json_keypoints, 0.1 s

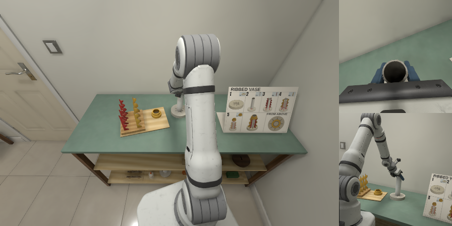R 679 -190 969, 56 -45 -70, -63 -78 -1, 44. Camera 1 125 1525, 66 -22 -72, -31 -95 0
{"arm": {"points": [611.9, -136.2, 1052.9, 699.4, -164.7, 969.4, 659.2, -214.7, 969.0]}}

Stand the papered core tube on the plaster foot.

{"arm": {"points": [610.0, -135.3, 1051.6, 697.0, -165.6, 968.9, 658.9, -213.0, 968.5]}}
